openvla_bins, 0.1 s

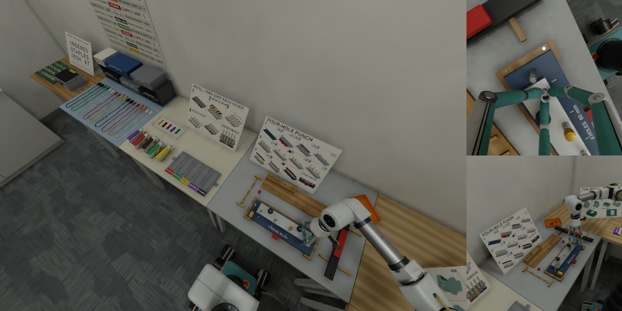R 346 387 898, -5 60 80, -100 -7 -1, 10, tips 0 -10 199, 10 7 201, -10 7 201. Base. Camera 1044, -1 -53 -85

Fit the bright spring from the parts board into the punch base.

128 129 129 125 126 129 0 128 128 128 128 128 128 128 128 128 128 128 128
